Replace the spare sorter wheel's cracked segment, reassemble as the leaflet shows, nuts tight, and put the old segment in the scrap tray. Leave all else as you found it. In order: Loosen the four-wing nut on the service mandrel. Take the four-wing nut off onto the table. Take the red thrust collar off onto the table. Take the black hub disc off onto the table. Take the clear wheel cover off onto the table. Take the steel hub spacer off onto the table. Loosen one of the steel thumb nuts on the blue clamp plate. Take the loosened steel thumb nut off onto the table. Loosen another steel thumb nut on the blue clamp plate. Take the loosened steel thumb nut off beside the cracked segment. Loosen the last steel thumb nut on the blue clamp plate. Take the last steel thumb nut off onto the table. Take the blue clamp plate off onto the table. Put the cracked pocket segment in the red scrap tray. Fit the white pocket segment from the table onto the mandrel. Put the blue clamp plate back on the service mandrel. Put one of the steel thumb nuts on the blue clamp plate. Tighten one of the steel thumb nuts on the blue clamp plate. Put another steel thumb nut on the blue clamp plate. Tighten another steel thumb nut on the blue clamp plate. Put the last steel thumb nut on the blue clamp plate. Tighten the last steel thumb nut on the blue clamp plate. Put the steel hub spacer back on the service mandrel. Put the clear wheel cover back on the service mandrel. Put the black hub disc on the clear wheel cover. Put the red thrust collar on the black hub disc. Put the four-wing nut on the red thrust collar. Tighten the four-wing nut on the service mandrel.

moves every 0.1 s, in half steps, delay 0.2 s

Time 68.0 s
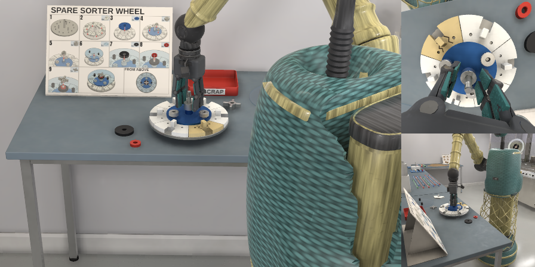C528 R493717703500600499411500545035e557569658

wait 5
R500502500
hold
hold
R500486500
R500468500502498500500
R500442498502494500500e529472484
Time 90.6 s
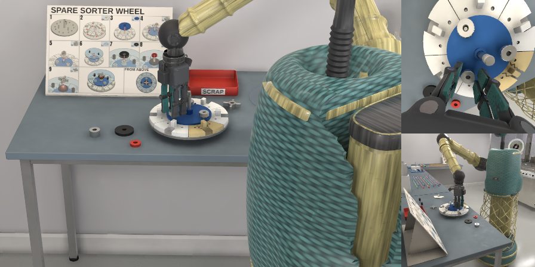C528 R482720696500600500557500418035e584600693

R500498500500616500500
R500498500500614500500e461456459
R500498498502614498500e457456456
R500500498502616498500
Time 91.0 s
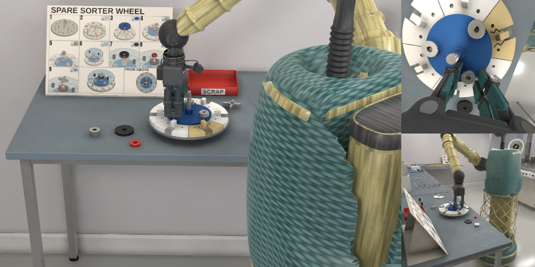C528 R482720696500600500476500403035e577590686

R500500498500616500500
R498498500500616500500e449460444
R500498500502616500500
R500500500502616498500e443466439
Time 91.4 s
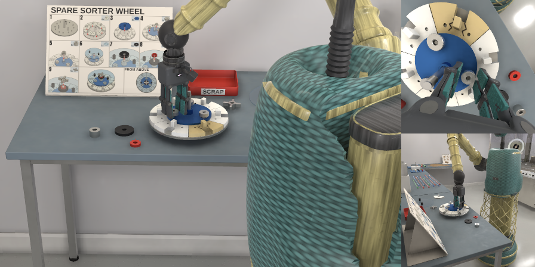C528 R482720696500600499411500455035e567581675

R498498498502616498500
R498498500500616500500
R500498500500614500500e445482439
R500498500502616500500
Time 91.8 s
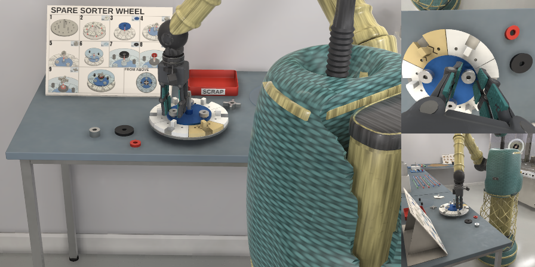C528 R482720696500600500408500540035e555574662

R500500498502614500500e441490435
R498500498502616500500
R500500500500614498500e441500439
R500500500500602498500
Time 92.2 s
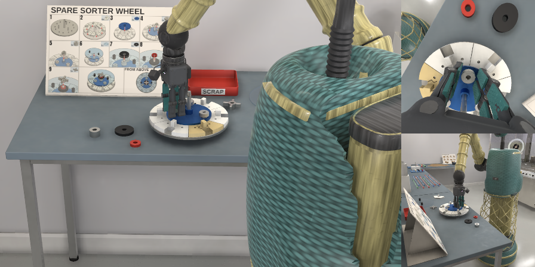C528 R481719696500600500471500596035e542570648

R500500500502580500500
R500500500502550500465
R500498500500522500500
hold
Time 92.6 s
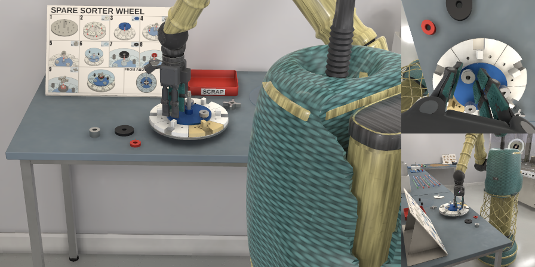C528 R481720696500600500539500592034e531571636

hold
R500500498500486500500
R500500498500462500500e524496526
R500500498500434500500
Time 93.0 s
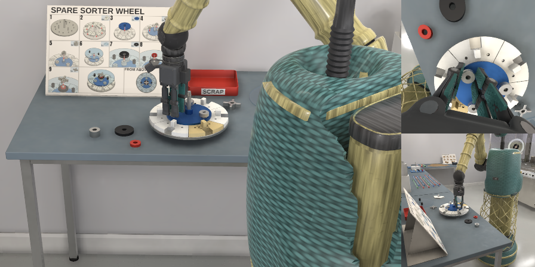C528 R481719696500600500543500591026e529571634

R502500500498406500500
R502500500498388500500e561500565
R502500498498384500500
R502500500496384500500e568508574
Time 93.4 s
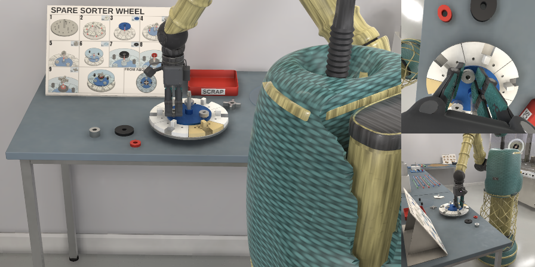C528 R481719696500600500488500599026e536570641

R502500500496384500500
R502500500496386500500
R502500500496386500500e566526572
R502500500496384500500
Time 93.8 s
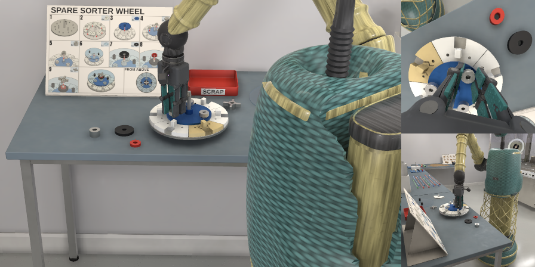C528 R481719696500600501416500555026e549571655

R502500500498384500500e564536572
R502500500498382500500
R502500500498384500500
R502500500498386500500e553548559
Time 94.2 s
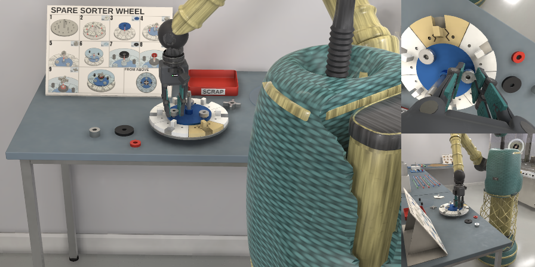C528 R482719696500600501404500471026e562577669

R502500500498384498500
R502500500498384500500e550552554
R502500498498384500500
R502500500498386500500e541552544
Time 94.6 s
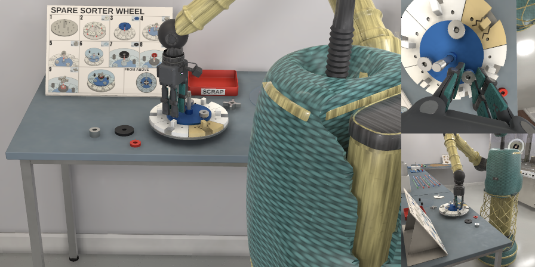C528 R482719696500600501461501408026e573586681

R502500500498388498500
R502498498498388498500e533550537
R502498498498390498500
R502498498496390500500
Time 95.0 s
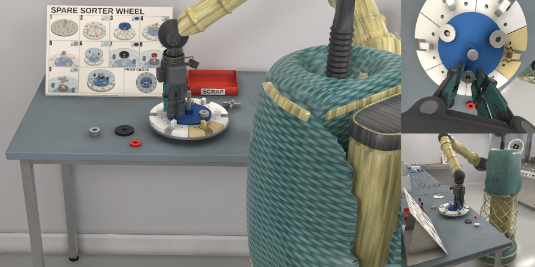C528 R482719696500600501543501410026e582596690

R502496498496392498500e524542524
R502496498498394498500
R502494498498394498500e518536520
R502494498498394498500
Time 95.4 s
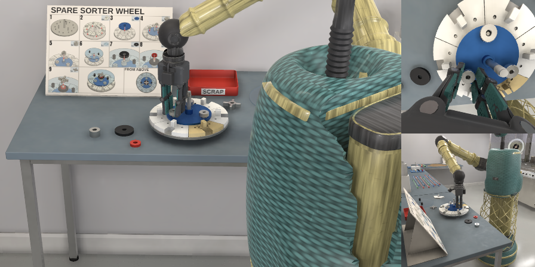C528 R482719696500600500595500469026e587605696

R502492498498396498500e515530515
R502492498498394500500e515528513
R502492498498394500500e513528513
R502492498500394498500e509526511
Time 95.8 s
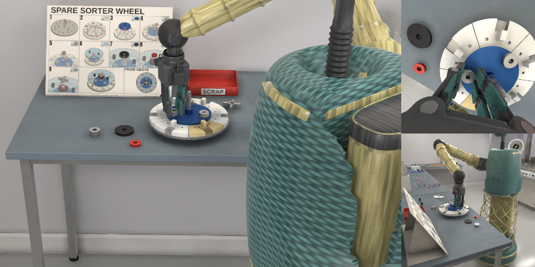C528 R482719696500600500589500546026e591612700

R500494498498406500500e509522509
R500500498498426500500
R500500498500450498500e505516506
R500500498500478498500
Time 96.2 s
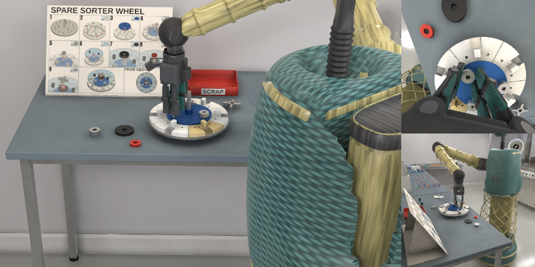C528 R482718696500600500535500594026e594618702

hold
R500500498500500500500
hold
R500490498500502500500
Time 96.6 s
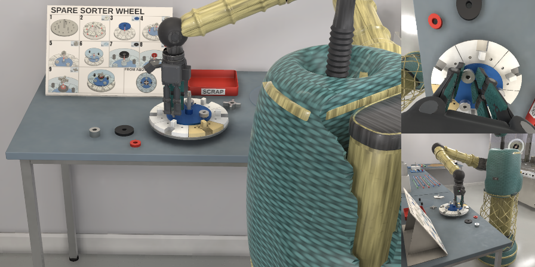C528 R482718696500600500520500598026e594620703

R500474498500508500500
R500452500500526500500
R500432500500552500500
R496422500500574500500
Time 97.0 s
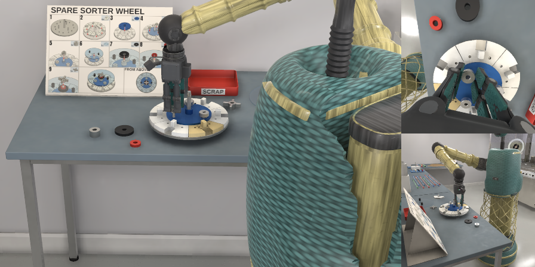C528 R482715696500600500525500597026e594618703

R492420503500586500500e500446476
R473434514500594500500e480456478
R443458529500600498500e444466477
R420480541500604498500e414474475
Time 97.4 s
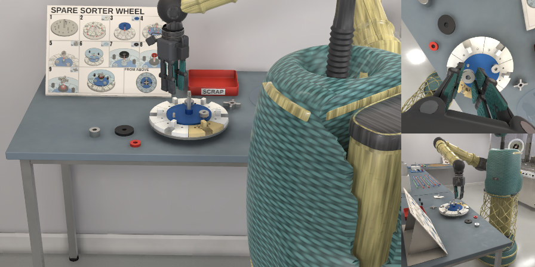C528 R481699696499600500573501569026e596608699

R406494548502606500500e402486474
R405500550504608500500e398494473
R410508549504608500500e398502471
R422524540504606500500e410508472
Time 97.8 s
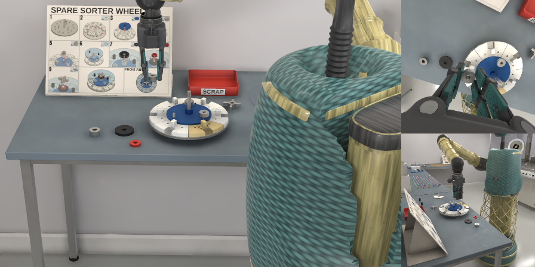C528 R463695706501600499600499497026e580602694

R441546529504606500500
R460568519504608502500
R481590508502608502500
R496602502502604500500e459522491
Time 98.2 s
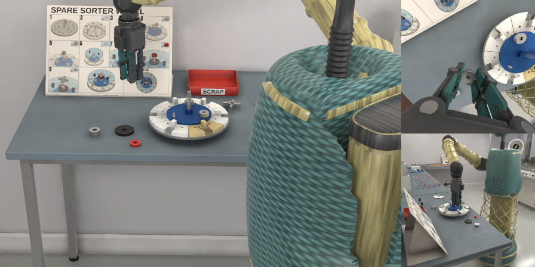C528 R448701713501600499567499426026e559604688

R502602500502600500500
R502588500502582500500
R502566498502558500500
R504544498502532500500
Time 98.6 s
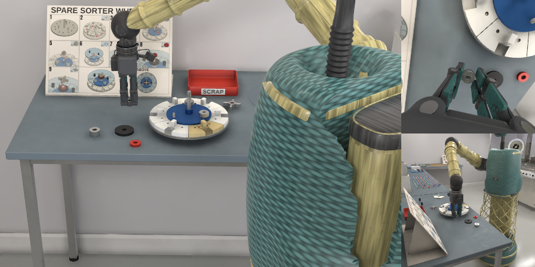C528 R447722714500600500498500400026e549608685

R502530500500512502500
R502518500
R500508500500500500500
hold
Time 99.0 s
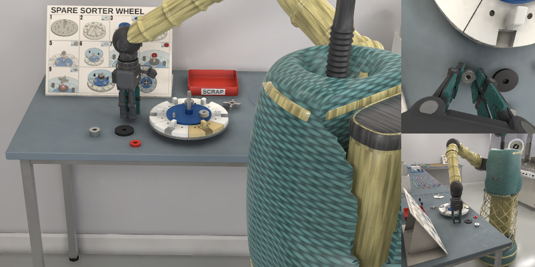C528 R447732714500600500477500403026e544611683

hold
R500504498500500500519
hold
hold
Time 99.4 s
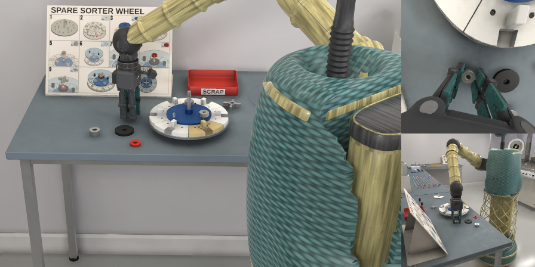C528 R447732714500600500477500403026e544611683

hold
hold
R500498500
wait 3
R500486500500504500500
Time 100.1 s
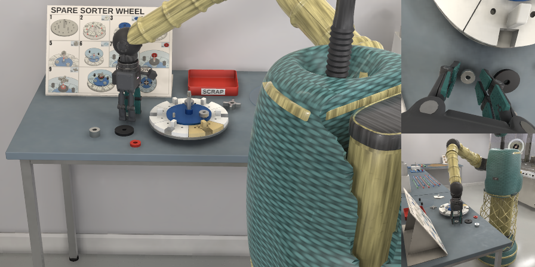C528 R447732714500600500477500403045e544612683

R500468500500514500500
R500444500500540500500e505462484
R500426498500568500500e502446472
R500414500500586500500e497436460
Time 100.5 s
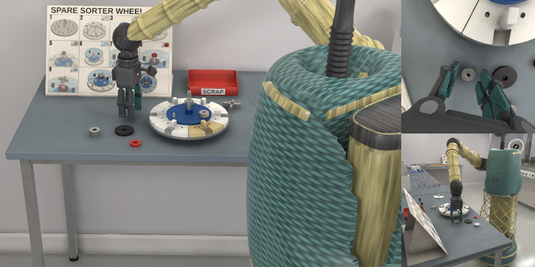C528 R447728714500600500469500405045e544609683

R500406498500596498500e494430451
R508412497500598498500e496428448
R521422494500602500489e501428446
R539444487500600500500e509428445
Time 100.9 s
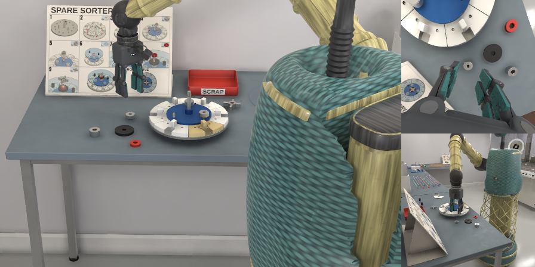C528 R447709714500600500417500444045e544596675

R558460481500600498500e513428443
R576478474500600498500e515428439
R589492471500600498500e517430435
R593498470500600498500e514434433
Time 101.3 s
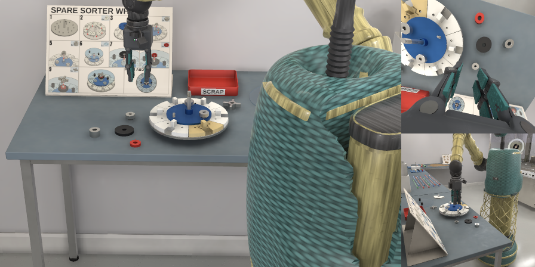C528 R457698711500600500401500516034e546580663

R595498470500602498500e508440428
R595498470500602498500e504444426
R593498468500600498500e498452426
R593498468500600498500e494458423
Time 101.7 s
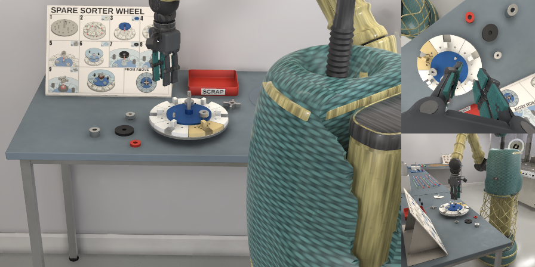C528 R477698705500600500439500579034e549566648

R591500469500598498500e492466427
R581504473500590498500
R564508479500578498500
R535520489500558498500
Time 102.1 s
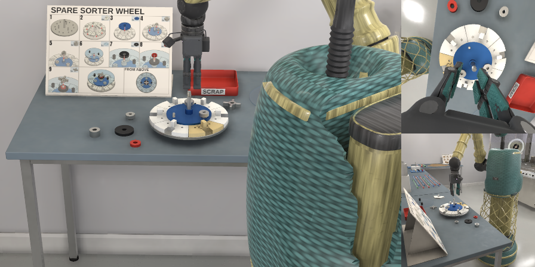C528 R497698698499600500509500600034e549556632

R512528497500540498500
R500526500500520498500
R500516498500506500500
R500506498
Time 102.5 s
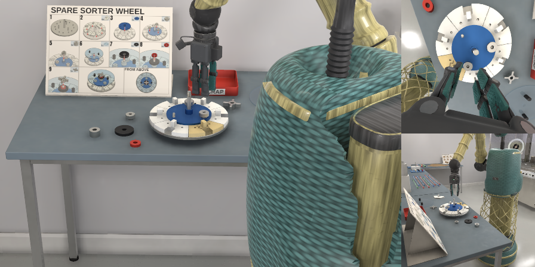C528 R504702696500600500547500588034e543556625

R500502498500500500500
R498500500
hold
hold
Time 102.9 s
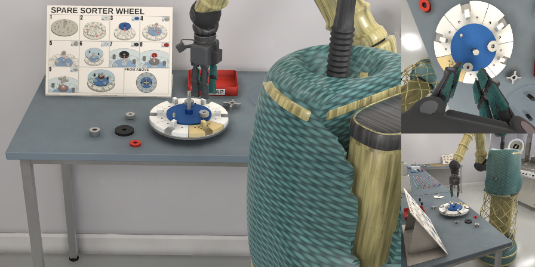C528 R504704696500600500548500588034e542557625

hold
R500518500
R500538500
R502558500e487526537
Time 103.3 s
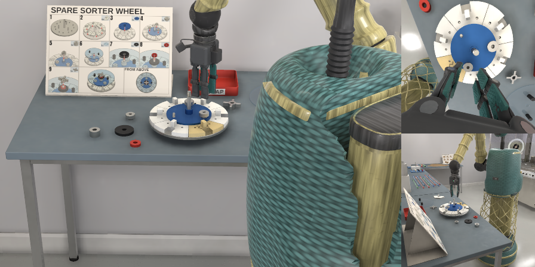C528 R504704696500600500548500588034e542557625

R500566500
R500558500
R500538500
R500516498
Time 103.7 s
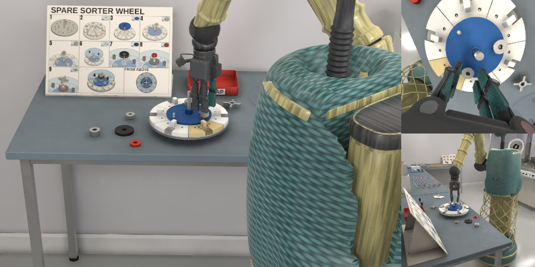C528 R504717696500600500548500588034e539562632

R502504498
hold
R500500500500500500466
hold
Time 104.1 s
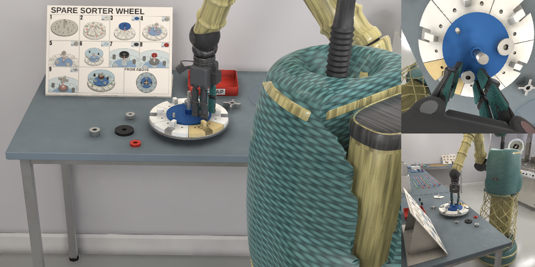C528 R504720696500600500548500588034e537565635

hold
hold
hold
hold
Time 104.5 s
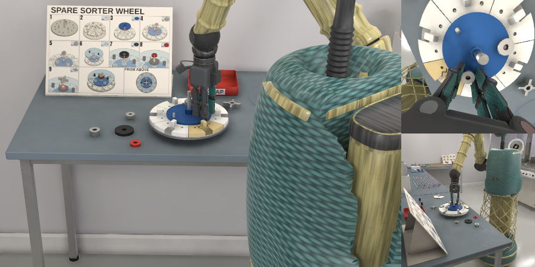C528 R504720696500600500548500588026e537565635

R500500500500476500500
R500500500500448500500
R500500500500418500500e551492542
R502500500498396500500
R502500500498386502500
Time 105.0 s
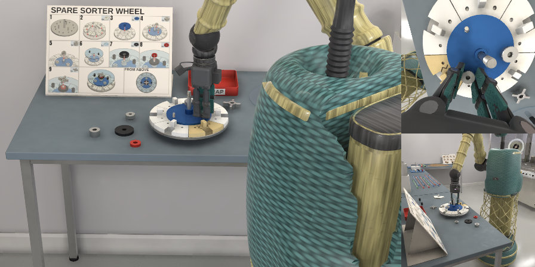C528 R504720696500600500523500597026e539565637

R502500500498384502500
R502500500498384500500e573506566
R502500502496382500500
R502500502496384500500
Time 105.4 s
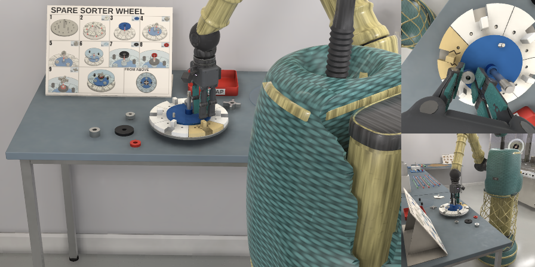C528 R504720696500600501443499582026e552564648

R502500502498384500500
R500500502498384500500e571526562
R500500502498386500500
R502500502498386500500e575538564
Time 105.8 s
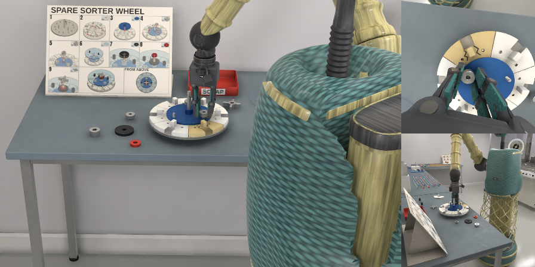C528 R504720696500600501400500508026e567567661

R502500502498384500500
R500500502498384500500
R500500502498384500500e567552560
R500500502498384500500
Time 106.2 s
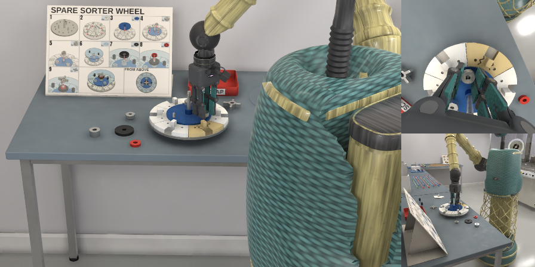C528 R504720696500600501429501430026e582574674

R500500502496386500500
R500500500496388500500e552554545
R500500500498388502500
R500500500496388502500e545552538
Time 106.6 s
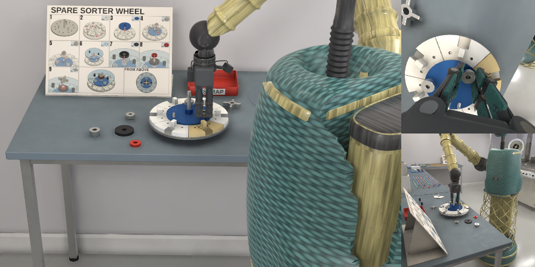C528 R504720696501600501508501400026e593584685

R500500500498390500500
R500500500498392500500e532546529
R500500500498392500500
R500500500498394500500e524542522
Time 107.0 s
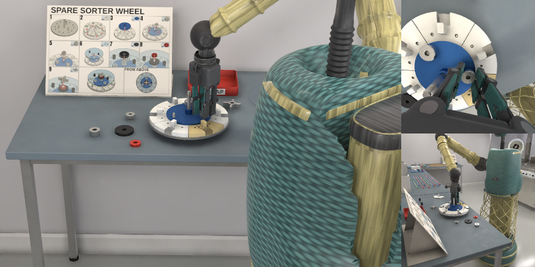C528 R504720696500600501579501439026e602594692

R500500500498396498500
R500500500498396498500e519536518
R500500500498394498500
R500500500498396500500e515532513
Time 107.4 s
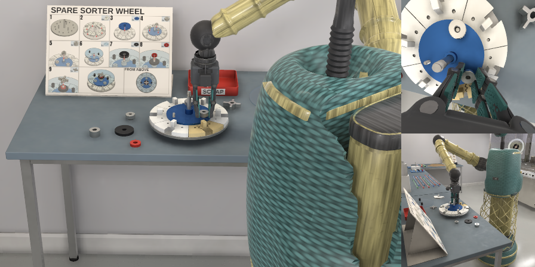C528 R504720696500600500599500513026e608602697

R500500500500394500500
R502500500500398500500e513528511
R502500500500416500500
R502500500500436500500e507522509
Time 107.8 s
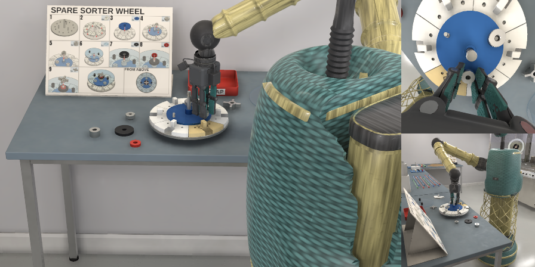C528 R504720696500600500560500580026e611609700

R500500500500464498500
hold
hold
R502500500500500500510
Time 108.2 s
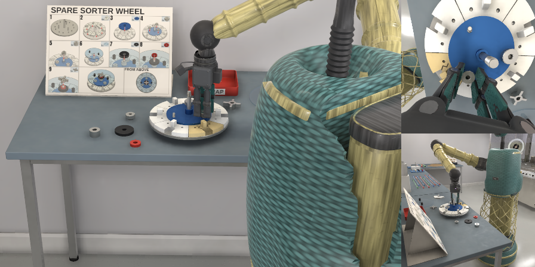C528 R504720696500600500525500597026e613613701

R502500500500500500508
hold
R496500498
R496500498500504498500
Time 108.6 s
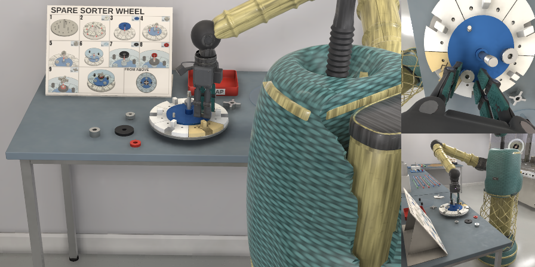C528 R505720696499600500525500597034e614613701

R498500498500524498500
R500500498500550500500
R500498498500576500500e495482494
R500498498500596500500
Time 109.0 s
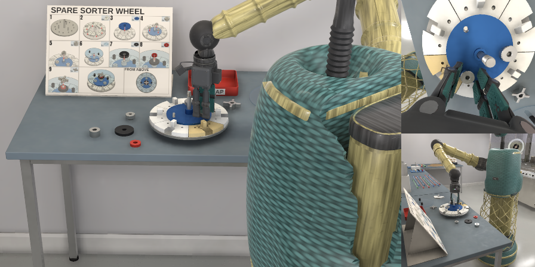C528 R504720696500600500536500593034e612612701

R500498498500604500500e489472487
R500500498502606500500
R500498500502606500500e485470487
R500498500500606500500
